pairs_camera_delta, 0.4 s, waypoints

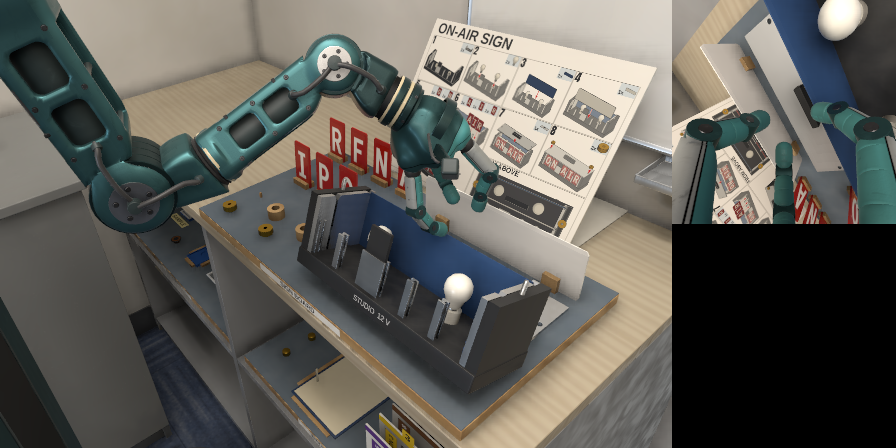R 160 -26 723, 44 69 57, -84 11 53, 42, tips 0 -25 152, 34 19 155, -21 12 152. Base. Camera 555, -6 -82 -57

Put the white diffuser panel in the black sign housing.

position x=+68 y=-18 z=+41 rotation rx=-1.2 ry=-6.5 rz=+9.2 grip=-11 thumb thumb_x=+0 thumb_y=+0 thumb_z=+0 index index_x=-13 index_y=-8 index_z=-2 middle middle_x=-1 middle_y=+0 middle_z=+0 | base forward=+0 left=+0 turn_left=+0.0
